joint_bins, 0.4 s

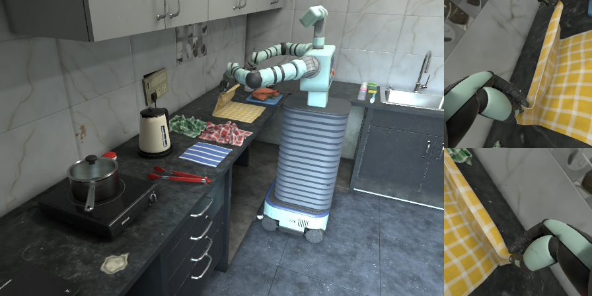R joints 77 54 -74 107 67 -72 84, 542 -113 985, 6 0 -100, 96 27 6, 0, tips 10 36 102, 18 46 105, 4 49 104. L joints 64 61 -59 102 82 -60 36, 549 164 986, 7 0 -100, -79 61 -5, 0, tips 8 -41 101, 19 -39 102, 3 -49 105. Torso joints 288. Base. Camera -186 2037 1597, 33 -83 -45, -93 -38 2

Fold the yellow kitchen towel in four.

106 135 124 171 90 108 171 0 128 128 128 128 128 128 128 128 128 99 143 129 175 78 134 166 0 128 128 128 128 128 128 128 128 128 128 128 128 128
